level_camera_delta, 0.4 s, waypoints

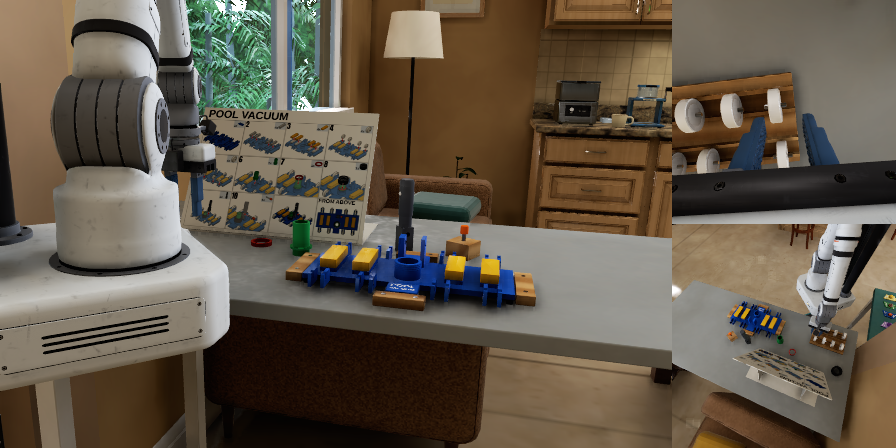R -276 250 1094, 1 100 1, 96 -1 -28, 36. Base. Camera 1169, 1 24 97, 100 -2 0

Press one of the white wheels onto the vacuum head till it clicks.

R490509503500496502500 B500500500
